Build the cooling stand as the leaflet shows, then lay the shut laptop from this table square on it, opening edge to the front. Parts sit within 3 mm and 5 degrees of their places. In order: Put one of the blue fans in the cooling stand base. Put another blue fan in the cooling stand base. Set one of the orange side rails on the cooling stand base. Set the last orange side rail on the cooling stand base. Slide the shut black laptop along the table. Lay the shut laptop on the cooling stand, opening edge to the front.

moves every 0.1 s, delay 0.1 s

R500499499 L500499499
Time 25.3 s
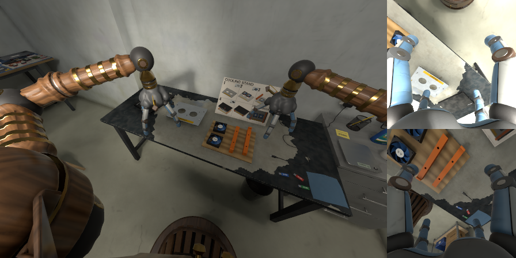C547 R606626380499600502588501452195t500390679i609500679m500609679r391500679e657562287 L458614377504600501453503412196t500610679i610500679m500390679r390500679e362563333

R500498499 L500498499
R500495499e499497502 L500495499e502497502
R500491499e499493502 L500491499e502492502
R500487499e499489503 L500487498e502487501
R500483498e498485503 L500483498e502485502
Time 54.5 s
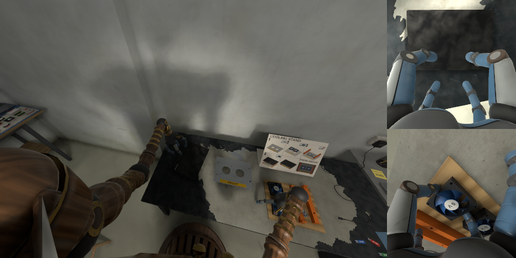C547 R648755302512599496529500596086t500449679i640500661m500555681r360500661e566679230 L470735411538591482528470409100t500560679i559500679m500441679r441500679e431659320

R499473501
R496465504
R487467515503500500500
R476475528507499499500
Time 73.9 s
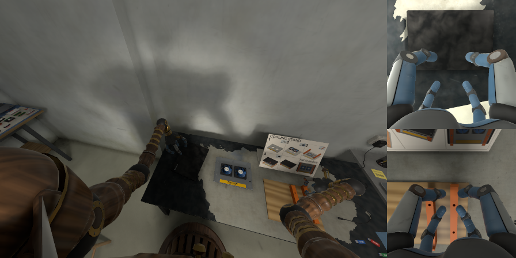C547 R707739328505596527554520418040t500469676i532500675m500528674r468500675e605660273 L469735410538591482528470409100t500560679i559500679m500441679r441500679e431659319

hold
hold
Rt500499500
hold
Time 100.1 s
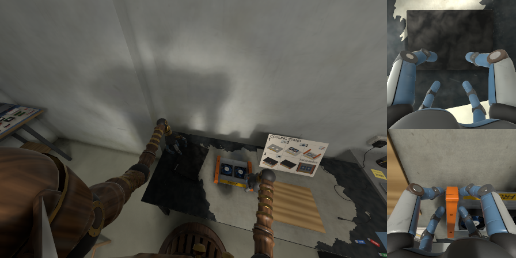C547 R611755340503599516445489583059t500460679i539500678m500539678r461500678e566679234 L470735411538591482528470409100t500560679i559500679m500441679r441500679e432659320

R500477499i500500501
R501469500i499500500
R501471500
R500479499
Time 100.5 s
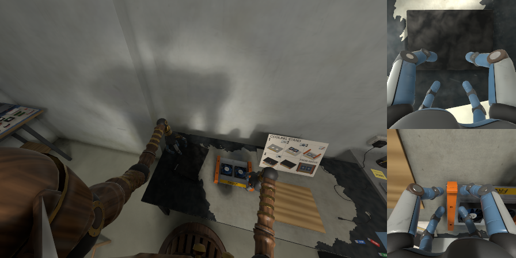C547 R611744340504599516445489583059t500460679i541500679m500539678r461500678e565679234 L470735411538591482528470409100t500560679i559500679m500441679r441500679e432659320

R500488499
hold
hold
hold
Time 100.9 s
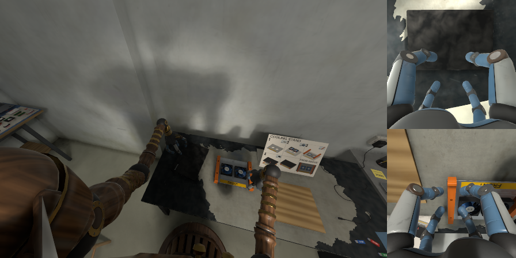C547 R611740340504599516445489583059t500460679i540500679m500539678r461500678e566679234 L470735411538591482528470409100t500560679i559500679m500441679r441500679e432659320

R495498502t500499500i501500500m500502501r499500501
R487497506500501501500t500493500i506500500m500507501r493500501 L501500499
R478495511502504501500t500488500i512500500m500513500r488500500 L501502499
R470494515504509502500t500484500i516500500m500516500r484500500 L500502499
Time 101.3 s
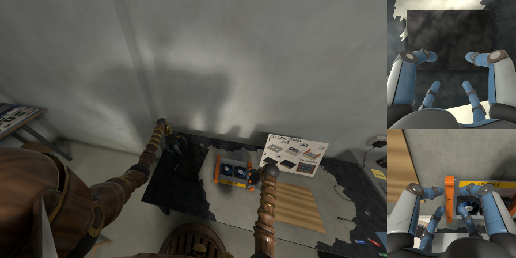C547 R607739342503599516446488584068t500456679i544500679m500543679r457500679e565679234 L470735411538591482528470409100t500560679i559500679m500441679r441500679e432659320

R460493519506517504500t500487500i514500500m500514500r486500500 L500502499
R455492522508524506500m500509500 L500502499
R452493524509529508500 L501503499
R452495524509531510500 L501504499
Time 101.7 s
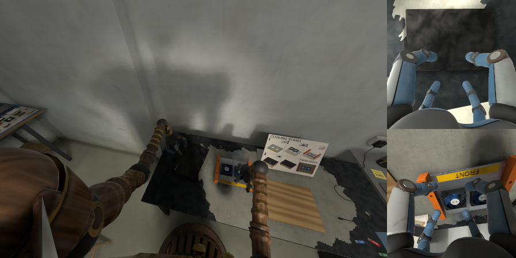C547 R589736352503597524473477594098t500441679i559500679m500559679r442500679e564679233 L470737411538591482528470409100t500560679i559500679m500441679r441500679e432659320

R453497523508532512500 L501504499
R453499523507532513500 L501504499
R453500524504531514500 L501505499500499500500
R453501525500531515500 L501506499
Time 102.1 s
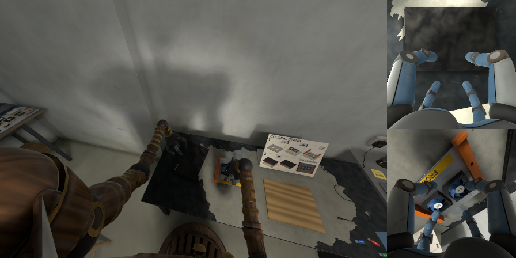C547 R571735361501594533519468593099t500441679i560500679m500560679r441500679e563679234 L470739411538591482528470409100t500560679i559500679m500441679r441500679e432658321

R455503524496529519500 L501505500
R457504524493528522500 L502504500501500500500
R459505523491527523500 L502503499
R459506523490526523500 L501503498
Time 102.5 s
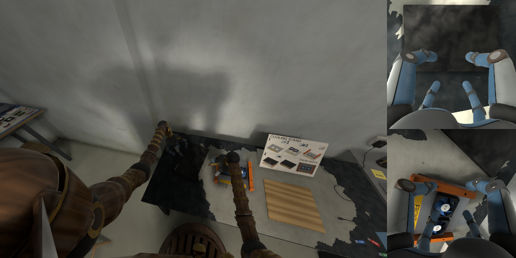C547 R551737372490595529565483575100t500441679i560500679m500560679r441500679e561678247 L471741411539591482529470409100t500560679i559500679m500441679r441500679e433658321

R458508523488524523500 L501503498
R458509523488521521500 L501502499
R464509520491515516500 L501501499
R470508516494508511500 L501501499
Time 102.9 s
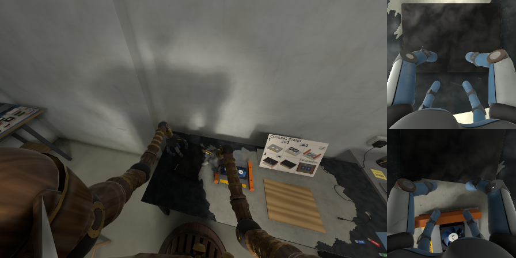C547 R531741383469593520587519545100t500441679i560500679m500560679r441500679e559674264 L471743411539591482529470409100t500560679i559500679m500441679r441500679e433658321

R479505511497503506500
R487502506
R494501502 L501499498
hold
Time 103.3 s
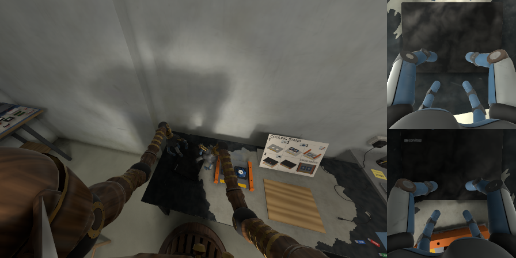C547 R521744388462591517588530537100t500441679i560500679m500560679r441500679e557670272 L471744411539591483529470409100t500560679i559500679m500441679r441500679e433658321

L501499499
hold
hold
hold
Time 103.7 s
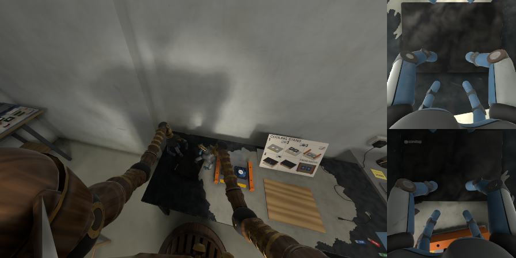C547 R520744388462591517588530537100t500441679i560500679m500560679r441500679e556670272 L471744411539591483529470409100t500560679i559500679m500441679r441500679e433658321

L500498498
L501497497
hold
hold
hold
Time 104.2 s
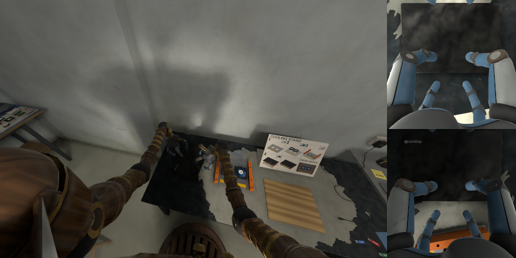C547 R520744388462591517588530538100t500441679i560500679m500560679r441500679e556670272 L472744410539591483529470409100t500560679i559500679m500441679r441500679e433659320

hold
Le493495506
Le489493507
Le489493507
Le489494507
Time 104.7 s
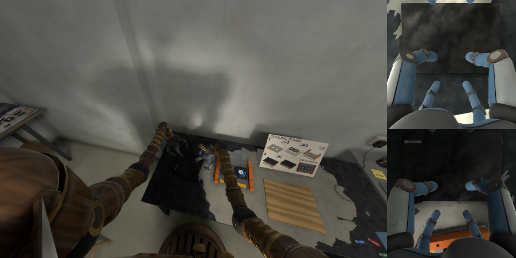C547 R520744388461591517588530538100t500441679i560500679m500560679r441500679e556670272 L472744410538591482529470409100t500560679i559500679m500441679r441500679e431658321

Le489494507
Le490493507
Le490492508
Le490492508
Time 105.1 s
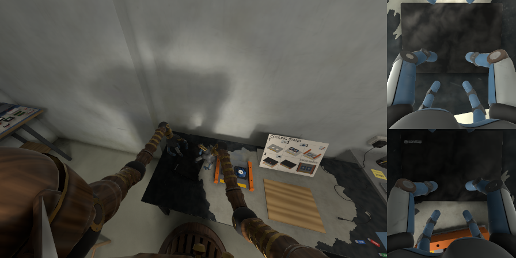C547 R520744388461591517588530538100t500441679i560500679m500560679r441500679e556670272 L472744410538591483529470409100t500560679i559500679m500441679r441500679e426656322

R500504499 L500504499
R499510499500501500500 L501510499
R497518500 L503517498
R496523501 L504523498
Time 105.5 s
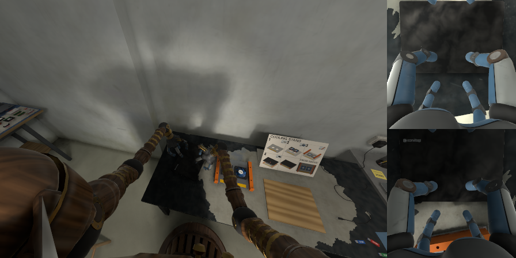C547 R520747388462591517588530537100t500441679i560500679m500560679r441500679e556670273 L472747410539591482529470409100t500560679i559500679m500441679r441500679e425654324

R493519502 L507520496
R491509504 L510510494
R490502504 L512503493
R490500503 L511500493
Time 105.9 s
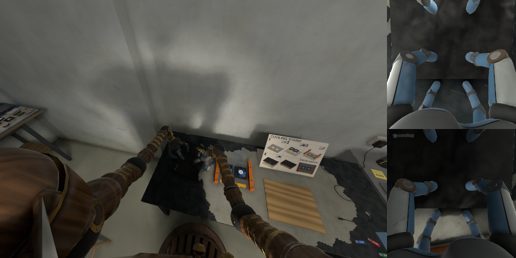C547 R517754390462591517588530537099t500441679i560500679m500559679r441500679e555669275 L474754409539590482529470409100t500560679i559500679m500441679r441500679e427654325

R490500503 L510500494
R489500503 L511501493
R490501499501499501500 L509501489499499499500
R490502492501498502500m505495500r505495500 L505502482499498499500m505504500r505505500e495509486
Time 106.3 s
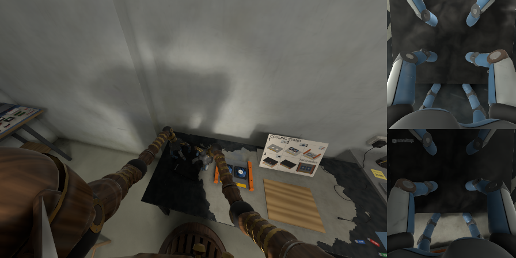C547 R514754392463591517589529536103t500441679i560500679m496564679r436505679e554668278 L477754409537591483529471409104t500560679i559500679m496437679r436496679e428655324

R491502485501493503500m506493500r506494500 L500503471499494498500m506508499r506506500
R491502481501488503500m505490500r505493500 L497503460498488497500m505511499r506508500
R491502482500484504500m504486500r505492500 L497503456498484497500m504513499r505512501
R491503485499482504500m503481499r505491499 L499503458498482497500m503514498r505516501
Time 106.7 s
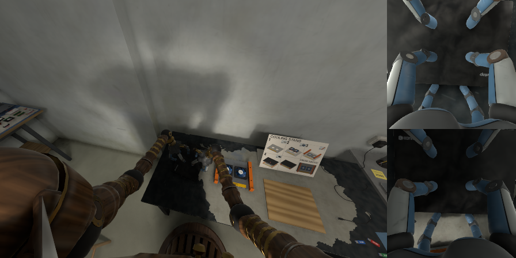C547 R512754386463592514584527547113t500441679i560500679m500573679r439504679e554669274 L475754398538592489540473413107t500560679i559500679m500433679r439486678e425667302

R491503489498481504500m503477499 L500503460498482498500m503515498r505518501
R490503490498480504500m504475498r507490499 L501503462498482498500m503514498r505518501
R489503490498480504500m505474498r509491499 L503503463498481497500m504514498r505518501
R487503489498480504500m507473497r510492499 L504502463498481497500r506518500
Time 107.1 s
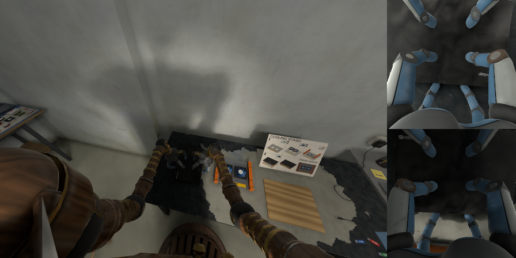C547 R512754383461592505571526565110t500441679i560500679m497571679r435501679e554668278 L472754386540592498559473424103t500560679i560500679m499438679r439491678e431675284

R485502488498480504500m508472497r512493498 L505502463499481497500m504512498r506519500
R484502488497480504500m509472496r513494498 L506502463499482497500m505511498r507519500
R483502487497480504500m510471496r514494498 L508502464499482497500r508520499
R483502486497480504500m511471495r515494497 L509502466500481497500r508521499e552495459
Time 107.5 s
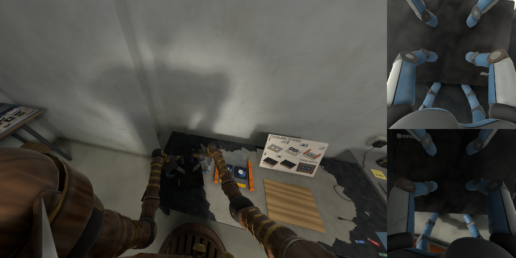C547 R509754380462592494551526582106t500441679i560500679m494566679r435499680e554665284 L469754372539592509577472443099t500560679i559500679m498441679r438495679e449679262

R482502485497480504500m511471495r516494497 L510502466500481497500m507509498r509521498e553491462
R481502484497480504500m512470494r517494497 L511502467500481497500m507507499r509522499
R480502484497480504500m513470494r518494497 L512502468500481497500m508506499r510522498
R479502482497480504500m514470493r518495496 L512501469501481497500r511522498
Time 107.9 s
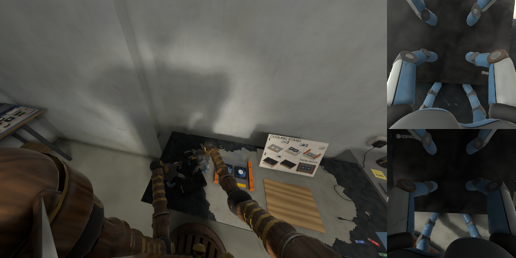C547 R505754376466592483525527593103t500441679i560500679m493563679r436499679e551660291 L468754357535592520591473469097t500560679i559500679m498443678r437498679e475674242

R478502479497481504500r519495496 L512501468501482497500m509505499e546479471
R478502474496482504500m515470493r520494496 L511501468501483497500r512521498e549475476
R481501473496487503500m516470492r520494496 L510501473501487497500m509504499r512520497e543477486
R485502474497493503500m517470492r521493496 L508501482502492497500m510504499e529484494
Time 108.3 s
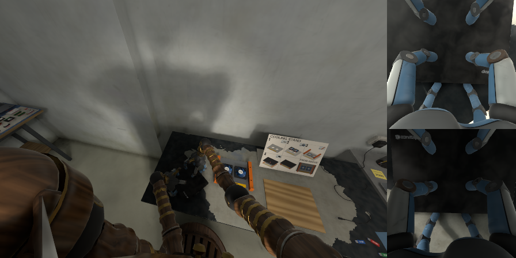C547 R499754371471592474501527596102t500441679i560500679m494562679r436502679e548659292 L469754342529592527596473491098t500560679i559500679m498442678r438501679e494665231

R492502482m517469492r521492496 L505501489r513519497e514492497
R499503492496498503500m518469491r521490496 L500502492e510495502
R504503500m517470491r520490496 L496502492m510504500r513517498e508496504
R508502505 L492502490r511514497e504498502
